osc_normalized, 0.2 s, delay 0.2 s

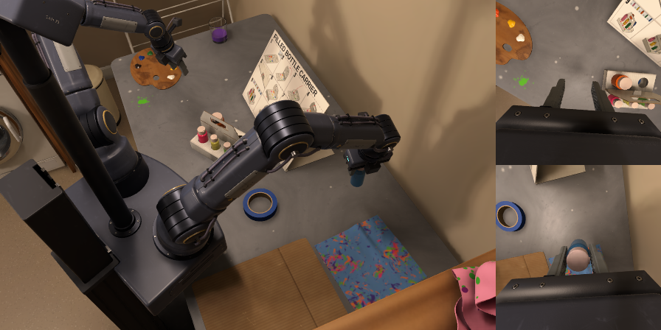R 520 -374 242, 13 22 -97, 85 -52 0, 36. L 466 347 241, 26 3 -97, 11 -99 0, 46. Base. Camera -164 -715 1250, 39 46 -80, 70 -71 -8

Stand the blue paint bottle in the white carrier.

[0.003, 0.246, 0.000, -0.002, 0.002, 0.342, 0.39, 0.000, 0.000, 0.000, 0.000, 0.000, 0.000, 0.17, 0.000, 0.000, 0.000]
